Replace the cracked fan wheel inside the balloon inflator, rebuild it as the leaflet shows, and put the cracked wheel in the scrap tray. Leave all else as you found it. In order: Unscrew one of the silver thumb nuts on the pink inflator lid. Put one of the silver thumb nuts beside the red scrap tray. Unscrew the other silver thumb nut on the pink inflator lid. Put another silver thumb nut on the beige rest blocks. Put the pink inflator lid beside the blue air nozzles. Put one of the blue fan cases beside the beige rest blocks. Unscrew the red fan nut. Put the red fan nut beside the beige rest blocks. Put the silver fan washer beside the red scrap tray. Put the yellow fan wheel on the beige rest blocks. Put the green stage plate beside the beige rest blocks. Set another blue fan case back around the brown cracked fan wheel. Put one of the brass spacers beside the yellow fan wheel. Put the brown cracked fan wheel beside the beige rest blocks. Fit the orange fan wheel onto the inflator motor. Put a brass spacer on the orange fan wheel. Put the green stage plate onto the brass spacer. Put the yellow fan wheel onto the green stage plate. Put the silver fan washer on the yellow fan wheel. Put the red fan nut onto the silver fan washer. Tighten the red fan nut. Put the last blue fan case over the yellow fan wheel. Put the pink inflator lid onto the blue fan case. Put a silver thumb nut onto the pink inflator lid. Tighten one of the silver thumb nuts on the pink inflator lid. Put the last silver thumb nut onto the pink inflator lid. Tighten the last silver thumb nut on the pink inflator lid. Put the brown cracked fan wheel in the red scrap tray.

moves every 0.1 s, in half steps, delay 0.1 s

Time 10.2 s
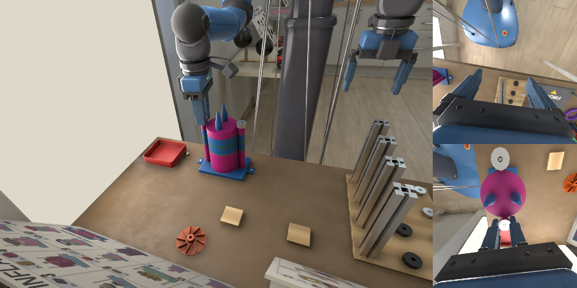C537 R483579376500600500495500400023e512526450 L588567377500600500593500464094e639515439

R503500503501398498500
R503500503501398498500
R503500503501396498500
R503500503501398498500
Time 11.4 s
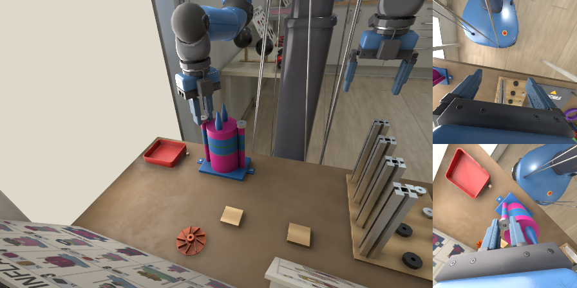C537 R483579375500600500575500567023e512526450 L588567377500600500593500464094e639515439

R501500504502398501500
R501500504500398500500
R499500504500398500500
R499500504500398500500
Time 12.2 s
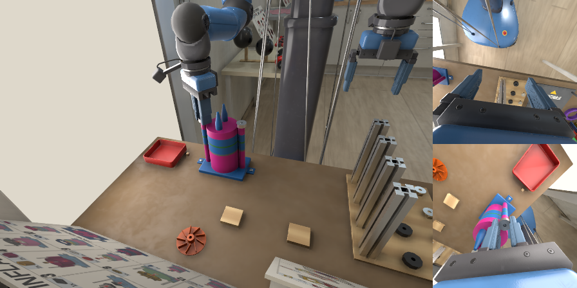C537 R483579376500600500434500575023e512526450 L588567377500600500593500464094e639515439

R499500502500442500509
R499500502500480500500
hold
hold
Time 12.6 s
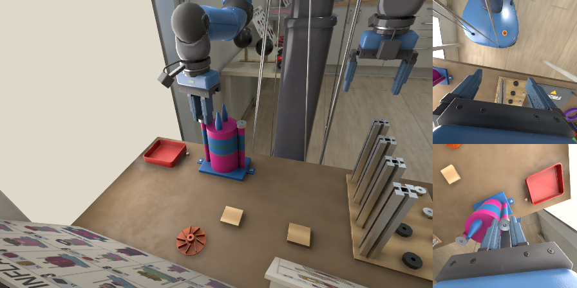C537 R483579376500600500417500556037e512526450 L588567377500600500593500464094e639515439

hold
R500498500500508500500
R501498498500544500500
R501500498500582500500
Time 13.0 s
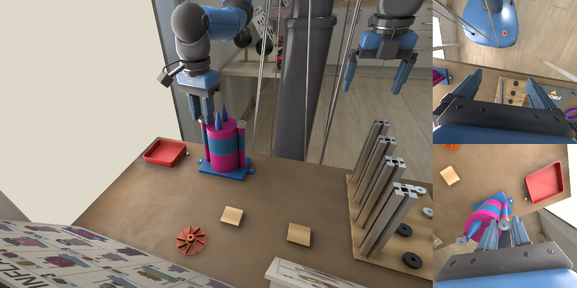C537 R483579376500600500426500567032e512526450 L588567377500600500593500464094e639515439

R500500500500598500500
R500500500500602500500
R500500500500604500500
R500500500502604501500
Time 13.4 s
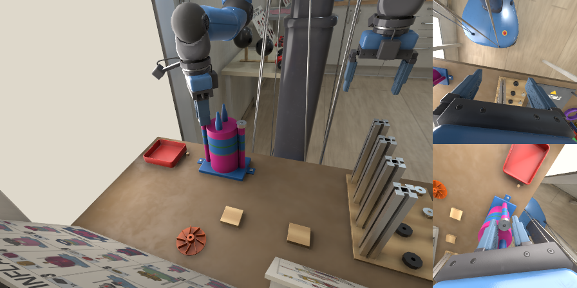C537 R483579376500600500494500600032e512526450 L588567377500600500593500464094e639515439

R500500500502602501500
R500500500500602500500
R500498500500602500500
R500498500500602500500
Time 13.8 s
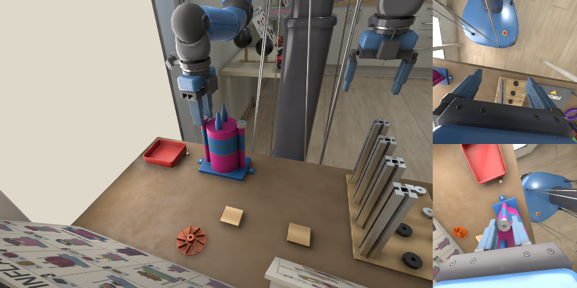C537 R483579376500600500566500575032e512526450 L588567377500600500593500464094e639515439

R500500500500604500500
R500500500500604500500
R500500500500602500500
R500500500500602500500
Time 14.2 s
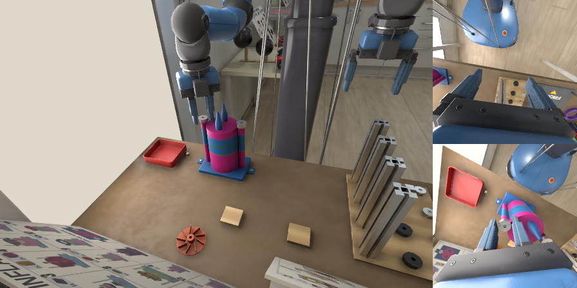C537 R483579376500600500600500507032e512526450 L588567377500600500593500464094e639515439

R500500500500602500500
R500500500500604500500
R500500500500604500500
R502498501500602500500
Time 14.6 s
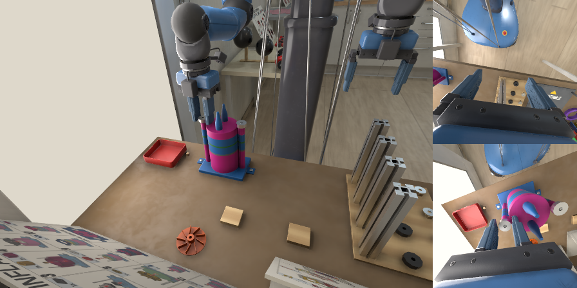C537 R483579376500600500575500434032e512526450 L588567377500600500593500464094e639515439

R500498500500602500500
R500500500500604500500
R500500500500602500500
R500500500500602500500
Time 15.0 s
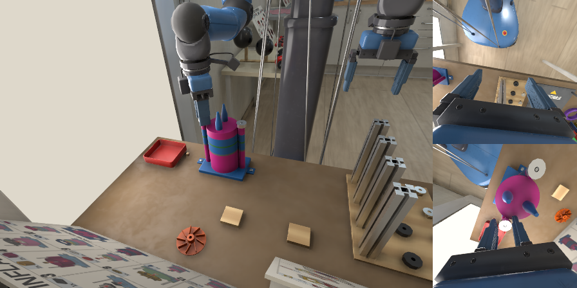C537 R483579376500600500507500400032e512526450 L588567377500600500593500464094e639515439

R500500500500602500500
R500500500500604500500
R500498500500604500500
R500498500500602500500
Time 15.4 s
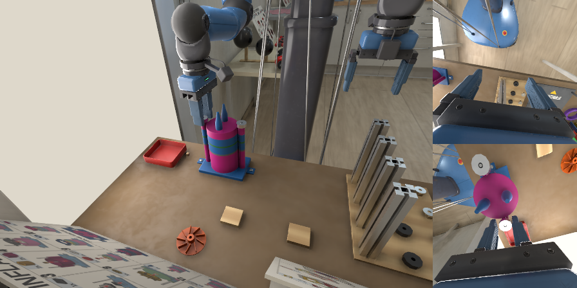C537 R483579376500600500434500425032e512526450 L588567377500600500593500464094e639515439

R500500500500602500500
R500500500500596500500
R500500500500560500500
R500500500500520500500
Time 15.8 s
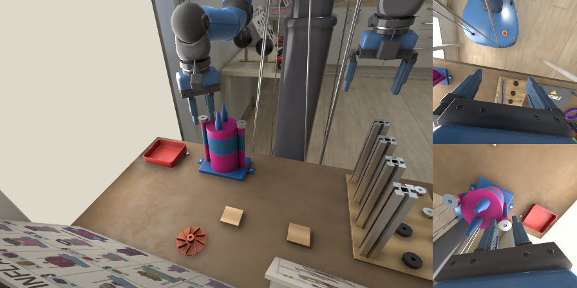C537 R483579376500600500402500480032e512526450 L588567377500600500593500464094e639515439

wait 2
R500498500500500500488
hold
R500500500
hold
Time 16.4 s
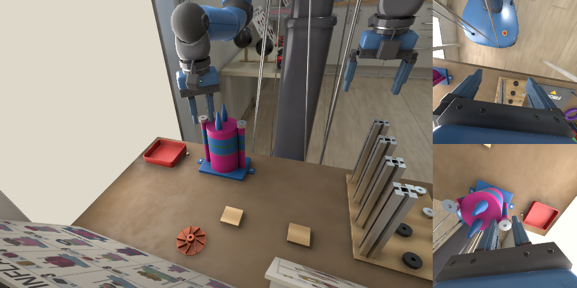C537 R483579376500600500402500481024e512526450 L588567377500600500593500464094e639515439

hold
hold
R502500501500500500496
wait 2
R502500501500456500500
R502500501500412500500
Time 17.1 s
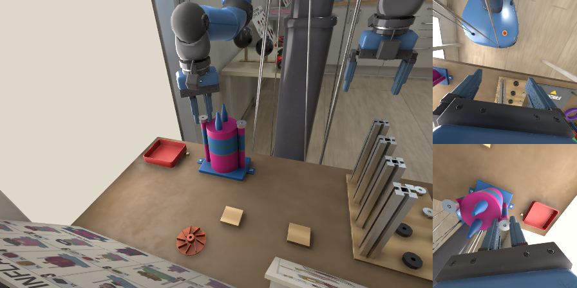C537 R483579376500600500405500468024e512526450 L588567377500600500593500464094e639515439

R502500501500398500500
R502500501500396500500
R502500501500396500500
R502500501500396500500
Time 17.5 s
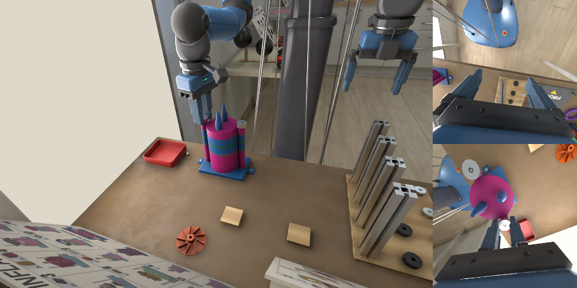C537 R483579376500600500454500411024e512526450 L588567377500600500593500464094e639515439

R502500501501396498500
R502500501501394498500
R503500503500394500500
R503500503500396500500
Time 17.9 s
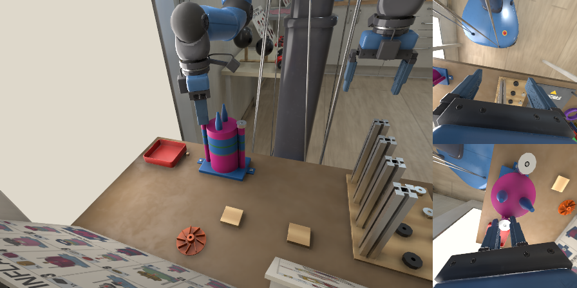C537 R483578375500600500531500405024e512526450 L588567377500600500593500464094e639515439

R503500503501396498500
R503500503501396498500
R503500503502396501500
R503500503502396501500
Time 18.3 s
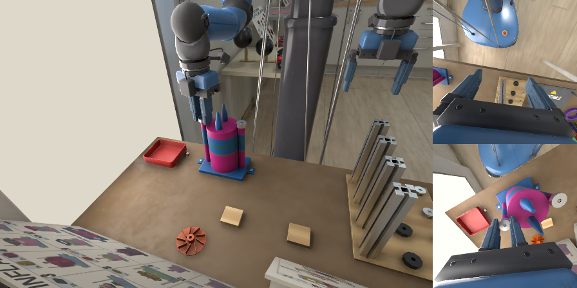C537 R483578375500600500589500455024e512526450 L588567377500600500593500464094e639515439

R501500503500396500500
R501500503501396498500
R501500503500396500500
R501500503500396500500
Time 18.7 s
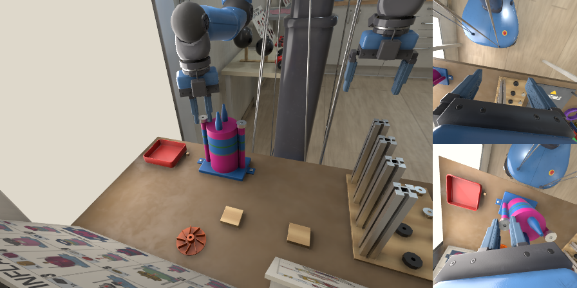C537 R483578375500600500595500532024e512526450 L588567377500600500593500464094e639515439

R501500503502398501500
R501500503502398501500
R501500503500396500500
R501500503500396500500
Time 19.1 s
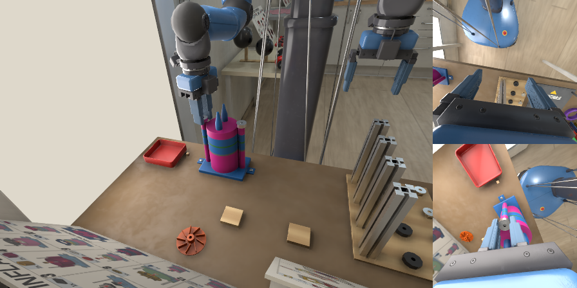C537 R483578375500600500545500589024e512526450 L588567377500600500593500464094e639515439

R501500503500396500500
R501500503500398500500
R501500503500398500500
R501500503500398500500
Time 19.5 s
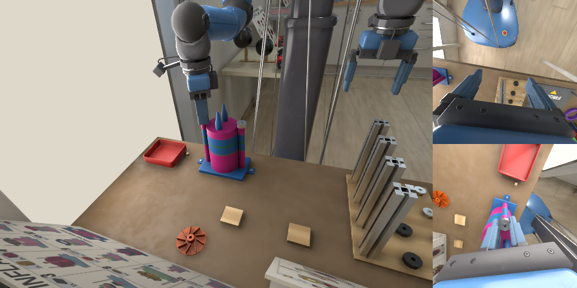C537 R483578376500600500468500595024e512526450 L588567377500600500593500464094e639515439

R501500503500396500500
R501500503500404500515
R501500503500440500509
hold
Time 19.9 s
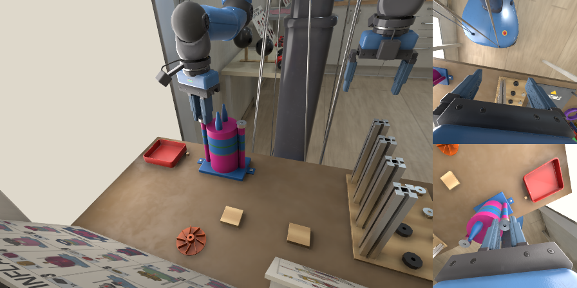C537 R483578376500600500418500557024e512526450 L588567377500600500593500464094e639515439

hold
hold
hold
R499500497500508500500
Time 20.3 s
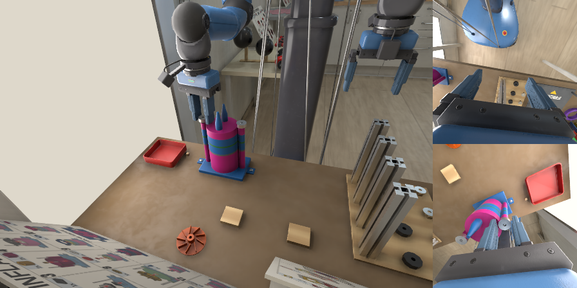C537 R483578376500600500417500556033e512526450 L588567377500600500593500464094e639515439

R499500497500544500500
R500500500500582500500
R500498500500600500500
R500498500500602500500
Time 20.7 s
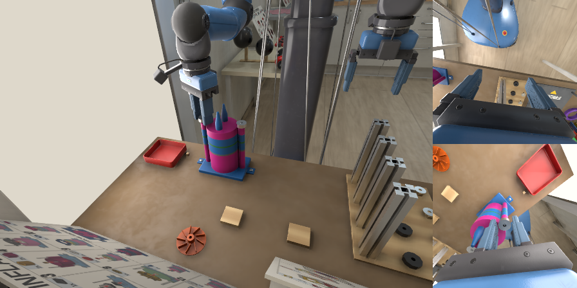C537 R483578376500600500456500590033e512526450 L588567377500600500593500464094e639515439

R500500500500602500500
R500500500500602500500
R500500500500604500500
R500500500500604500500
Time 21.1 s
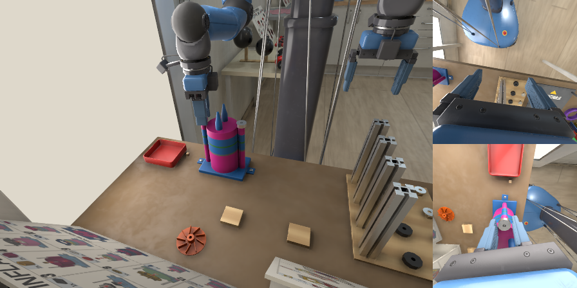C537 R483578376500600500532500595033e512526450 L588567377500600500593500464094e639515439

R500500500500602500500
R500500500500602500500
R500500500500604500500
R500500500500602500500
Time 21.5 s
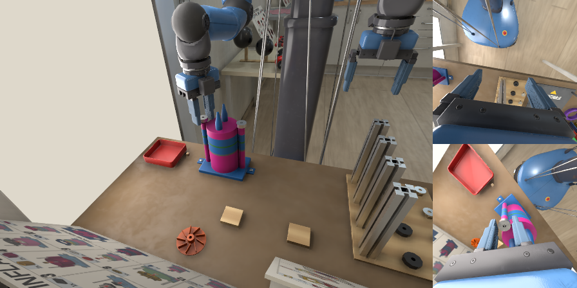C537 R483579376500600500590500544033e512526450 L588567377500600500593500464094e639515439

R500498500501602498500
R500498500501604498500
R500500500500602500500
R500500500502602501500
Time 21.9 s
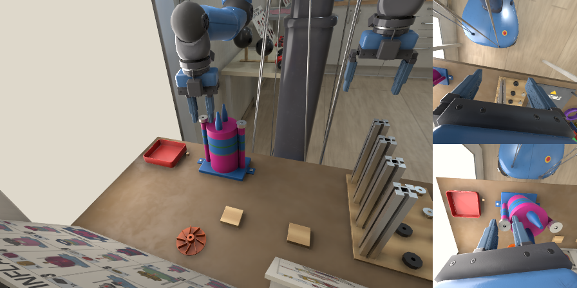C537 R483578376500600500591500459033e512526450 L588567377500600500593500464094e639515439

R499500502500602500500
R500500500500604500500
R500500500500604500500
R500498500500602500500
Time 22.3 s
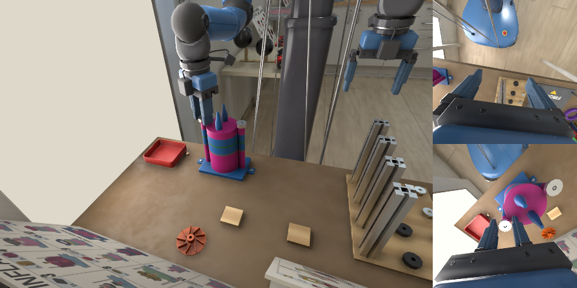C537 R483579376500600500544500410033e512526450 L588567377500600500593500464094e639515439

R500498500500602500500
R500500500500602500500
R500500500500602500500
R500500500500604500500
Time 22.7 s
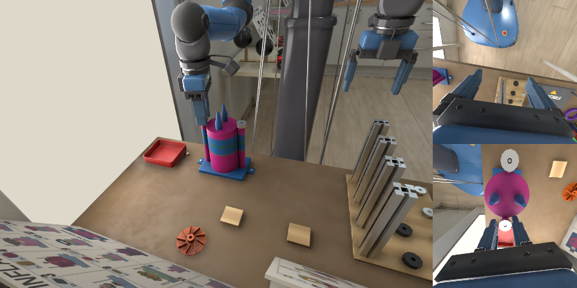C537 R483578376500600500469500405033e512526450 L588567377500600500593500464094e639515439

R500500500500604500500
R500500500500602500500
R500500500500602500500
R500500500500596500500
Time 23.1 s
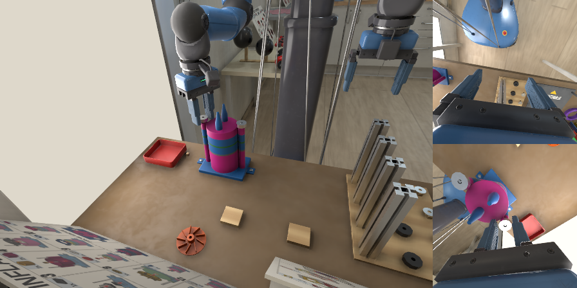C537 R483579376500600500411500455033e512526450 L588567377500600500593500464094e639515439

R502498501500560500500
hold
R500500500500502500500
R499500502500500500487
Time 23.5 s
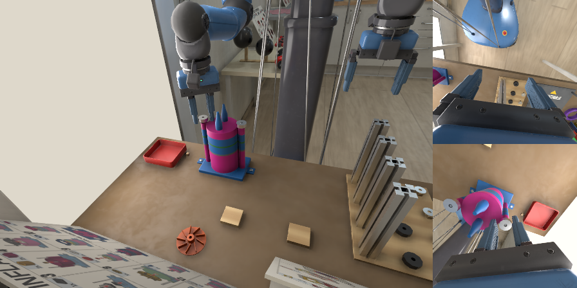C537 R483578376501600500402501480033e512526450 L588567377500600500593500464094e639515439

hold
R500500500
hold
hold
hold
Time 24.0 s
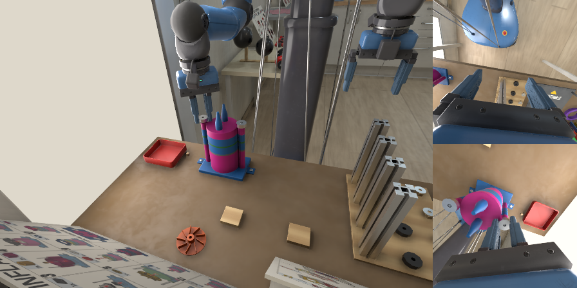C537 R483578376500600500402500481024e512526450 L588567377500600500593500464094e639515439

R502500501500456500500
R502500501500412500500
R502500501500398500500
R502500501500396500500
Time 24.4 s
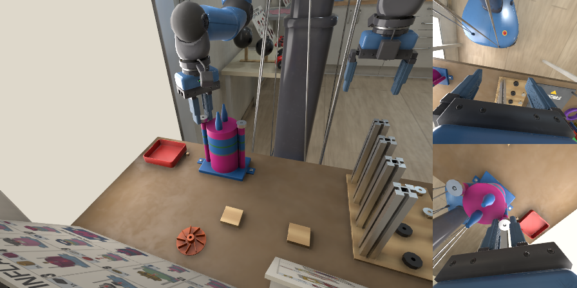C537 R483578376500600500424500435024e512526450 L588567377500600500593500464094e639515439

R502500501500396500500
R504500501500396500500
R504500501500396500500
R504500501500394500500
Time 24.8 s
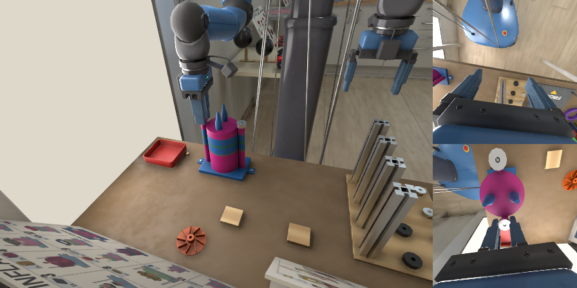C537 R482578376500600500492500400024e512526450 L588567377500600500593500464094e639515439

R504500501500394500500
R504500501500396500500
R503500503501396498500
R503500503503396499500
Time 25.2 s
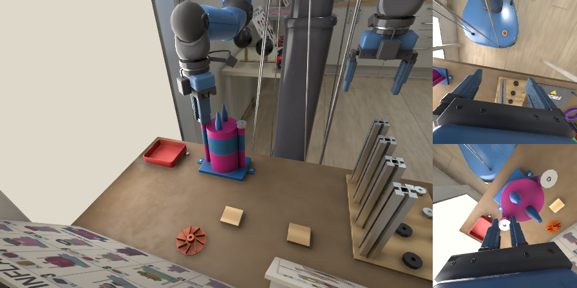C537 R483578375500600500565500424024e512526450 L588567377500600500593500464094e639515439

R503500503502396501500
R503500503500396500500
R503500505500394500500
R503500505502394501500
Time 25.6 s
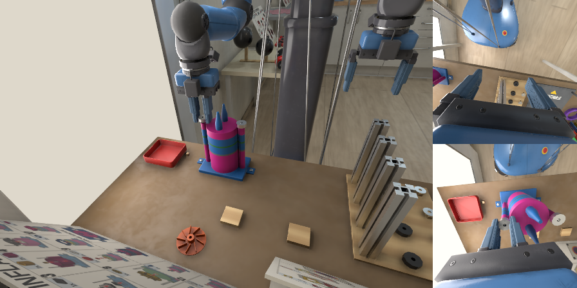C537 R483578375500600500600500493024e512526450 L588567377500600500593500464094e639515439

R503500505502396501500
R501500504502396501500
R501500504500396500500
R501500504500396500500
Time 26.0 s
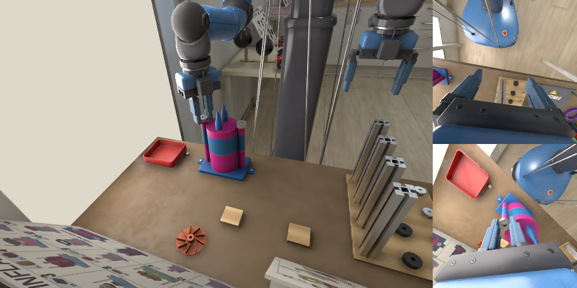C537 R483578375500600500576500565024e512526450 L588567377500600500593500464094e639515439

R501500504502396501500
R499500504502394501500
R499500504502394501500
R499500502500396500500
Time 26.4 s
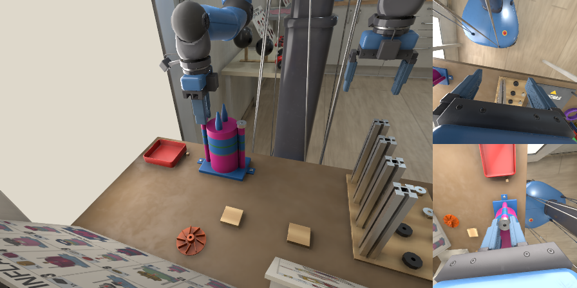C537 R483578375500600500507500600024e512526450 L588567377500600500593500464094e639515439

R499500502500396500500
R499500502500396500500
R499500502500398500500
R499500502500404500515
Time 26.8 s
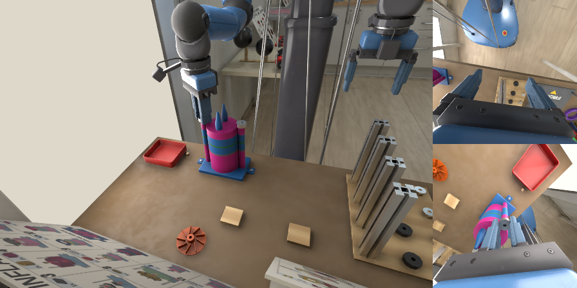C537 R483578376500600500435500576024e512526450 L588567377500600500593500464094e639515439

R500500500500440500509
R500500500500480500500
hold
hold
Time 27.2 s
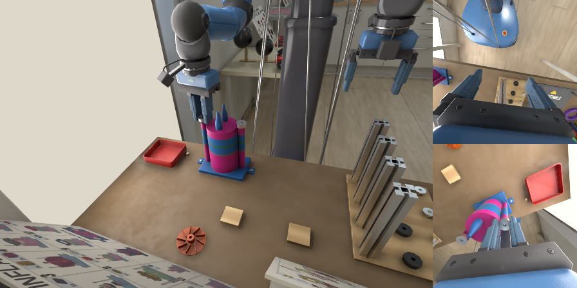C537 R483578376500600500417500556036e512526450 L588567377500600500593500464094e639515439

hold
R500500500500506500500
R500500500500542500500
R500500500500582500500
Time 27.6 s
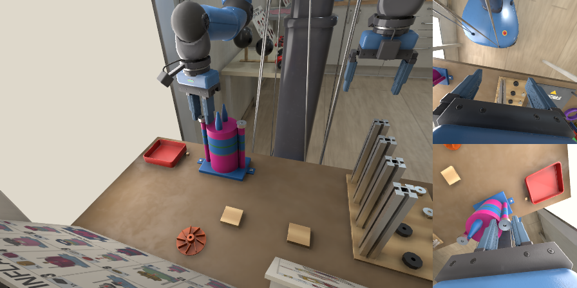C537 R483578376500600500425500566033e512526450 L588567377500600500593500464094e639515439

R500498500500600500500
R500498500500604500500
R500500500502604501500
R500500500502602501500
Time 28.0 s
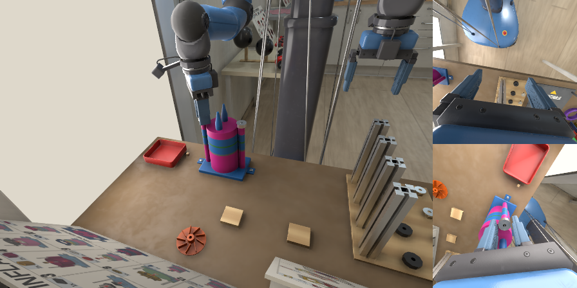C537 R483578376500600500493500600033e512526450 L588567377500600500593500464094e639515439

R500500500500602500500
R500500500500604500500
R500500500500604500500
R500498500500602500500
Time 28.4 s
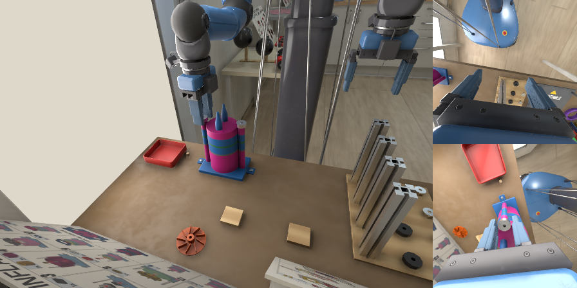C537 R483578376500600500566500575033e512526449 L588567377500600500593500464094e639515439

R500498500500602500500
R500500500500602500500
R500500500500604500500
R499500502500604500500
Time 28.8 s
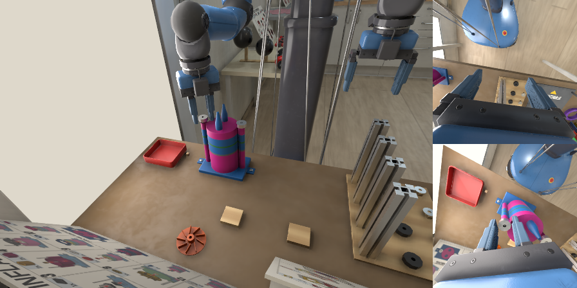C537 R483578376500600500600500507033e512526450 L588567377500600500593500464094e639515439

R499500502500602500500
R500500500500602500500
R500500500500604500500
R500500500500602500500
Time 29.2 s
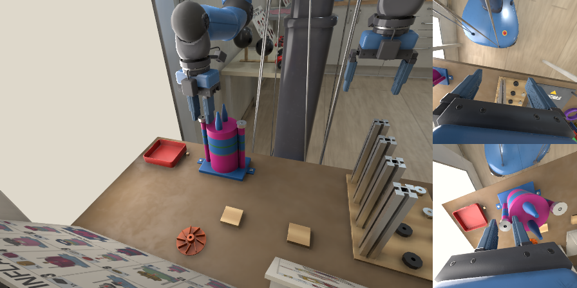C537 R483578376500600500575500434033e512526450 L588567377500600500593500464094e639515439

R500500500500602500500
R500500500500604500500
R500498500500604500500
R500498500500602500500
